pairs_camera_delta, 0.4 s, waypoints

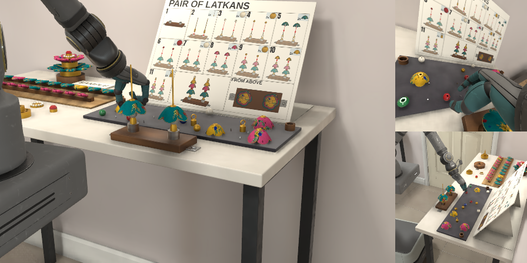R -148 -57 1131, -13 82 56, 93 -9 35, 16, tips 13 19 104, 13 59 105, 5 36 62. Camera 344, 0 -95 -31

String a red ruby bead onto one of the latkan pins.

position x=-6 y=+19 z=+23 grip=+1 thumb thumb_x=+0 thumb_y=+1 thumb_z=+1 index index_x=+0 index_y=+0 index_z=+0 middle middle_x=+0 middle_y=+0 middle_z=-1
